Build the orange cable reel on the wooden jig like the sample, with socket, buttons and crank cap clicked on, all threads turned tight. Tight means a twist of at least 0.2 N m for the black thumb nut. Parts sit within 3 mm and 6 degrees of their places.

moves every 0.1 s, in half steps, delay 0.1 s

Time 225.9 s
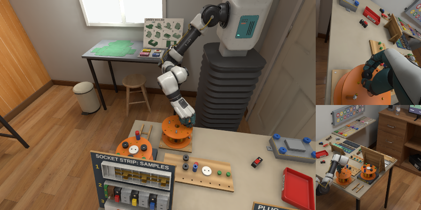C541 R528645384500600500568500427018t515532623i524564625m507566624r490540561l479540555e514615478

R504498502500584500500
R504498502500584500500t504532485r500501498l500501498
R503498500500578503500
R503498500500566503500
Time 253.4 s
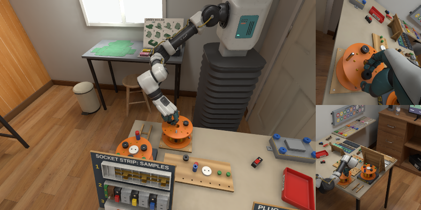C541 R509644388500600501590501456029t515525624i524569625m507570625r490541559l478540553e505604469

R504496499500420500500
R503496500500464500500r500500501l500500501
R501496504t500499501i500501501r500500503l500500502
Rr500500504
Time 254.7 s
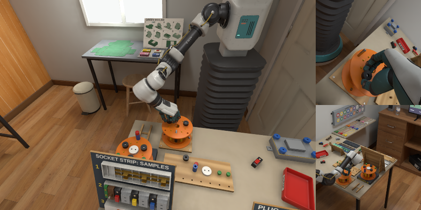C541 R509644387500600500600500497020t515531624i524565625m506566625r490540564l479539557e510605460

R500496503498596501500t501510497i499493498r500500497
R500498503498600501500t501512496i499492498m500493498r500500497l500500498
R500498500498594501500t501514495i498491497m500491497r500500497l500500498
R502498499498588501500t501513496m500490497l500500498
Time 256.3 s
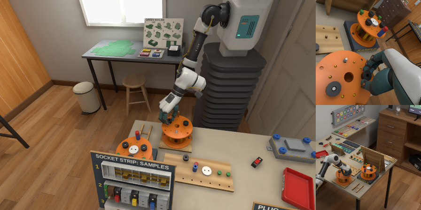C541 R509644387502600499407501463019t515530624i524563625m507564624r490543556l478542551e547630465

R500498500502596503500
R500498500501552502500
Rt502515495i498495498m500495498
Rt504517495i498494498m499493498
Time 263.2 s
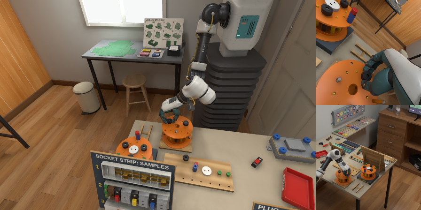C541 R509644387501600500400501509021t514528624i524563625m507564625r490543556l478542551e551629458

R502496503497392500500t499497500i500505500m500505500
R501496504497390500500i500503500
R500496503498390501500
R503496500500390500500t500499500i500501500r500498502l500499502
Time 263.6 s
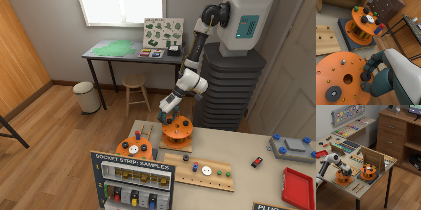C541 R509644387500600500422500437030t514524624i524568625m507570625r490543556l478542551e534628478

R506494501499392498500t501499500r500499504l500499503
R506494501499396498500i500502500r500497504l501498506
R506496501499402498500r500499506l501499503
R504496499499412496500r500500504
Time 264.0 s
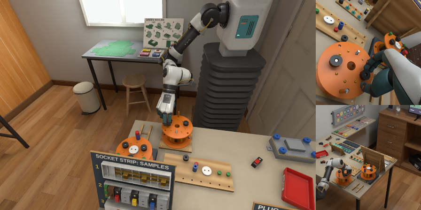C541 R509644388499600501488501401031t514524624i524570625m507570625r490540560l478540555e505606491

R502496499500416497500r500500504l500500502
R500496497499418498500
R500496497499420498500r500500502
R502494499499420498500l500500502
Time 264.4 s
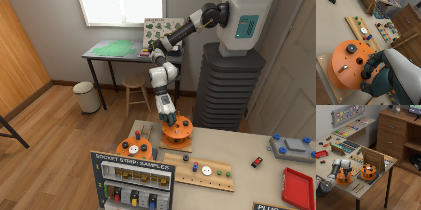C541 R509644388499600501548501412032t515524624i524570625m507570625r490540565l478540557e498597486

R502494499499412498500r500500501
R503496500500406500500
R504496499500396500500l501499501
R504496499502396499500
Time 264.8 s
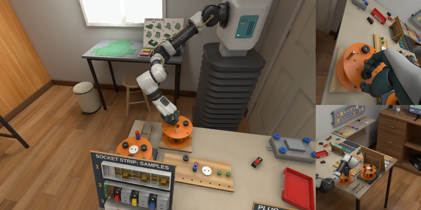C541 R508644388499600500591501459032t515524624i524570625m507570625r490540566l478540559e506604468

R504496499502428499500
hold
hold
hold
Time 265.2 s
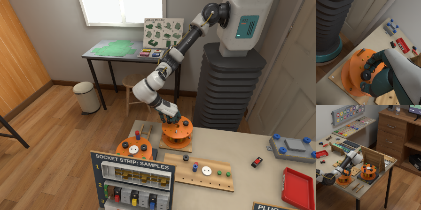C541 R509644387500600500600500500032t515524624i524570625m507570625r490540566l479539560e512606457

hold
Rt500504500i500497500m500496500
Rm500495500
Rt500504500i500496500m500495500
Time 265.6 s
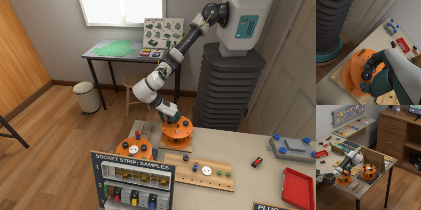C541 R509644387500600500600500500028t515525624i524569625m507568625r490540566l479539560e512606457

Rt500504500i500496500m500501500
R501498504t500504500
Rt500501500i500501500m500499499
Rt501504499i499498500m500495499r500500499l500500499
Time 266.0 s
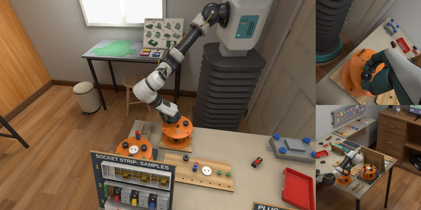C541 R509644388500600500600500500023t515529624i524566625m507568625r490540566l479539560e512606457

R501496502t501509497i499495499m499492498r500500497l500500497
R501496502500504500500t501508498i499495499m499493498l501500497
R501496502498538501500t501509498m500493498r500500497l501501497
R501496502500580503500t501511496i499494498m500492497r500500497l501501497
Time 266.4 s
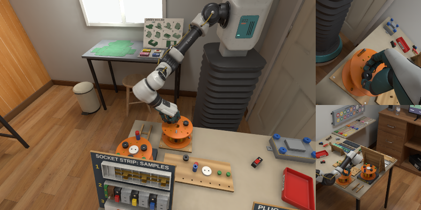C541 R509644387500600500599500489020t515531624i523565625m506567625r490540563l479539556e510605461

R500496503500600500500t501513496i499493498m500491497r500500497
R500498503500600500500t501514495m499490496r500500497l500500498
R501498502498594501500i499492498r500500497l500500498
R500498500498586501500t501513496l500500498
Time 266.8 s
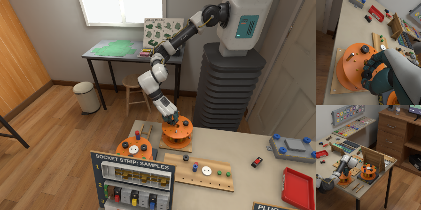C541 R509644388500600501568501427019t515532623i524566625m506567625r490540559l479540553e499598482

R502498499498582501500r500501498l500501498
R502496499498582501500
R502496499498582501500
R500498497498582501500r499501499l500501499
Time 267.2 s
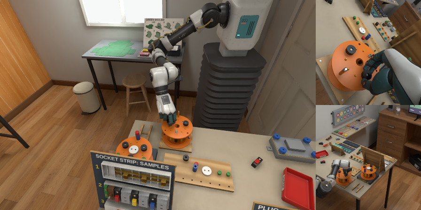C541 R509644388500600501515501401019t516532623i524565625m506566625r491541557l479541552e500600491

R500498497500588500500
R500498497501596502500
R500498497501602502500t499515496m501493498r500502499
R500498497501606502500
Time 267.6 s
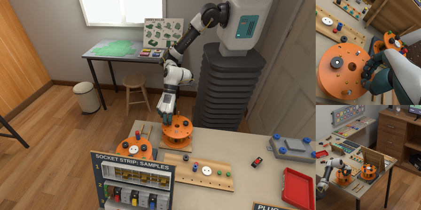C541 R509644387501600500449500414019t516531624i524564625m506564625r490542556l478542551e523622485

R499498498502608503500
R500500500504612502500
R502500499503612500500t500517494i499495498
R502498499501612502500
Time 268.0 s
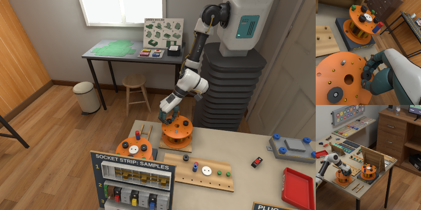C541 R509644387501600499402501478019t514530624i524563625m507564625r490543556l478542551e548630464

R500498500502586503500
R500498500502546503500
hold
Rt504517495
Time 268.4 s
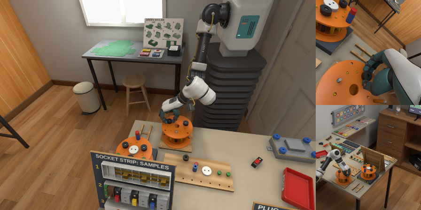C541 R509644387500600500402500518019t512530624i524563624m507565625r490543556l478542551e553627454

hold
R500496503502496499500t502509498i499498500m500497499
R501496502502492499500t499500500i500499500m500500501
R501496502500468500500t499498500i500502500m500502500
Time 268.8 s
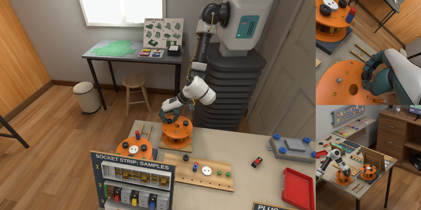C541 R509644387500600500401500516021t513529624i524563625m507565625r490543556l478542551e553627454

R500496503499428498500t499497500i500504500m500504500
R501496504499398498500t499497500i500504500m500504500
R501496504500388500500i500502500m500503500
R502496503500388500500
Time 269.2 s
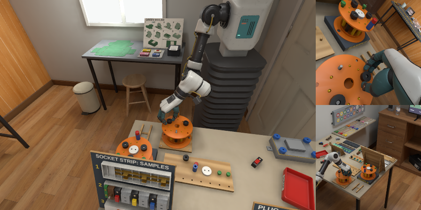C541 R509644387500600500411500454029t512525624i524567625m507569626r490543556l478542551e543630471

R503496500500386500500
R506496501499388498500t502499500i500501500r500498504l500499504
R506496501499392498500i500502501r500499503l500499503
R506496501500398497500t502499500i500502501r500498506l501498505
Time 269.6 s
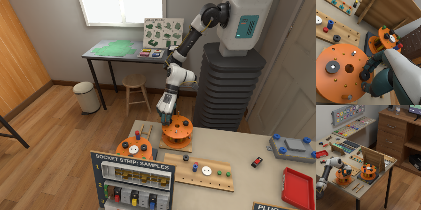C541 R509644388499600501472500404030t513524624i524568625m507570625r490542559l478541553e514615489

R504496499500406497500t502499500i500502500r500499504l500500503
R504496499498416497500i500501500r500500504l500500503
R502498499499418498500r500500502l500500502
R500498500500420497500r500500502
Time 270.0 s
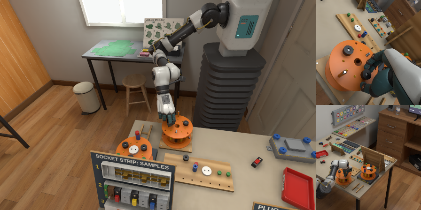C541 R509644388499600501535501406032t515523624i524570625m507570625r490541563l478540557e498597489

R502496499500420497500r500500502l500500501
R502494499499414498500r500500502l500500501
R502496499499406498500r500499501
R503496498500400500500
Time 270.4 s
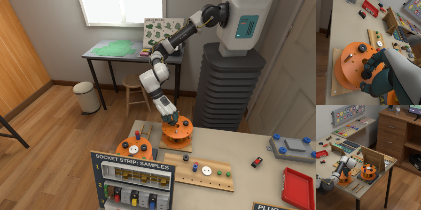C541 R508644388500600500584500445032t515523624i524570625m507570625r490541566l478540559e502601476

R504496499500394500500l501500501
R504496499500412500500m499500500
R503496500502454499500l501499501
R502496503
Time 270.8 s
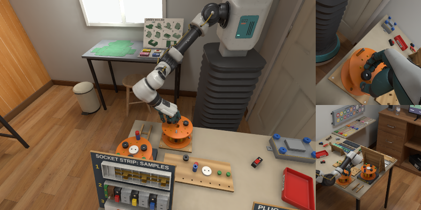C541 R509644387501600500600499500032t515523624i524570625m506570625r490540566l479539559e512606457

hold
hold
hold
Rt500505500i500495500m500495500
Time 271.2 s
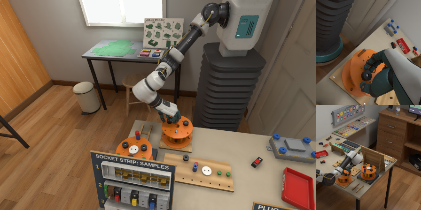C541 R509644387500600500600500500032t515523624i524570625m506570625r490540566l479539560e512606456

hold
R501498502i500495500m500495500
Rt500504500i500496500m501500500
Rt500501500i500499500m500499499
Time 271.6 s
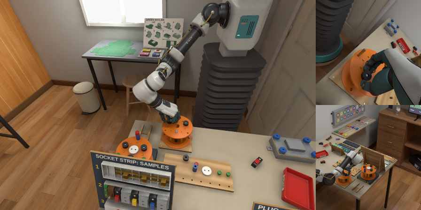C541 R509644387500600500600500500022t515529624i524565626m506567625r490540566l479539560e512606456

Rt500504499i499497499m500496499l500500499
Rt501509497i499494498m500493498r500500497l500500498
Rt501512497i499493498m500492498l501500497
R500496503500508503500t501513497i499492498m500492497r500500497
R500496503500544503500t501514496i498491498m500491497r500500497l501500497
R500498503498582501500t501514495i498491497m500491496r500500497
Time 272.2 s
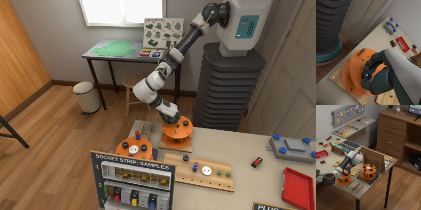C541 R509644387499600501599501487019t515531624i524565625m506566625r490540562l480539556e510605461

R500498503498600501500r500500497l500500498
R500498503500600500500r500500497l500500498
R501498502500594500500
R500498500498586501500m499490496r500501498l500501498
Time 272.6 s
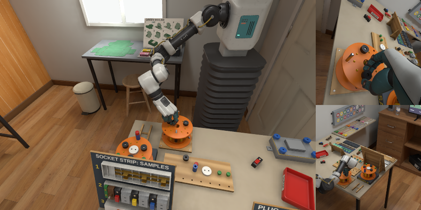C541 R509644388500600501567501426019t515532623i524565625m507566625r491539559l479539553e499598482

R500498500498582501500
R502496499498582501500
R502496499498580501500m500491497r499501499l500501499
R502498499498582501500
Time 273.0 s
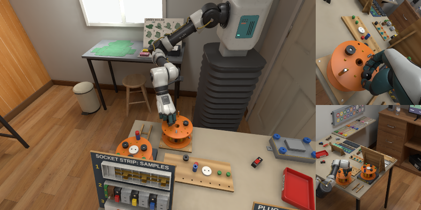C541 R509644388500600501514501401019t516531623i524565625m506565625r490541557l479540552e501600491

R502498499500588500500t500509498i499493499m500494499r499501499l500501499
R502498499500598500500t500511497i499493498m500493498r500502499l500501499
R500498497501604502500t501514496i499492498
R500498497502606503500t501516495m499492497
